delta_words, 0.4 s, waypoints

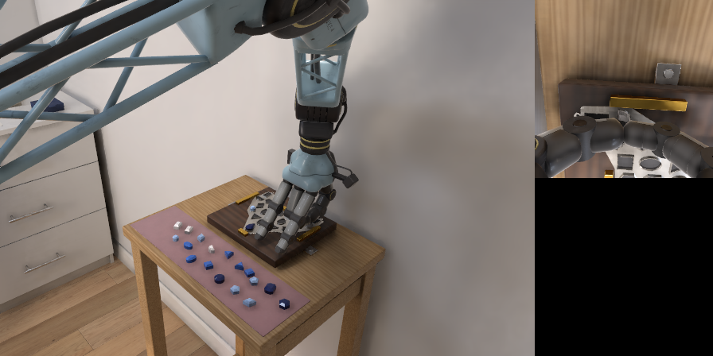R 107 534 786, 1 100 1, -70 1 -71, 0, tips 0 -12 157, 30 120 162, 0 8 159, -30 117 163. Camera 1449, 2 48 88, 100 -3 0

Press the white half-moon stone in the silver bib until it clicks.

R down 16 near 1 tipaway 0t500500501i500500499m500498500r500502497
